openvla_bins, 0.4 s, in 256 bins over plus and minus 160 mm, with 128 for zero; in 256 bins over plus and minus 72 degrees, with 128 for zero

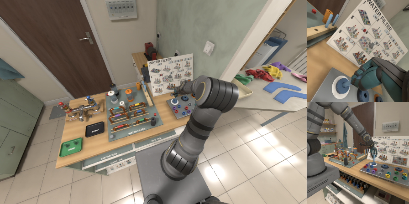R 176 -50 810, 1 62 79, -7 -79 61, 0, tips 13 32 104, 17 40 104, 4 48 105. Base. Head -19 51. Camera 1543, 0 -63 -78

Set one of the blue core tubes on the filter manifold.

128 123 122 128 128 128 7 128 115 133 129 134 131 128 137 132 128 128 128 128 128
